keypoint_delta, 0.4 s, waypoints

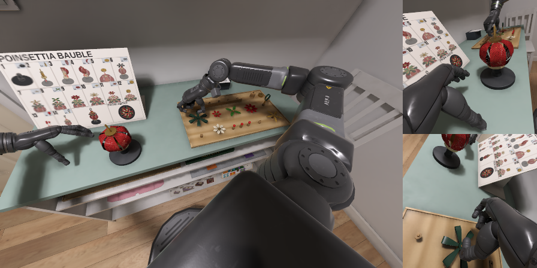R -13 436 441, 4 100 -4, -100 4 3, 29, tips 15 17 108, 16 77 107, 6 43 74, -10 40 66, -22 39 59. L -415 448 249, 53 85 -1, -46 29 -84, 96, tips 15 12 123, 21 -106 124, 4 -106 125, -13 -107 122, -28 -104 102. Base. Head -43 49. Camera 1309, 5 80 60, 100 -7 0

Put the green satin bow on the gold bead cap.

R534530513487502514496498504t501500499i500501500m500500500r500500500l500500500 L500500500 B500500500
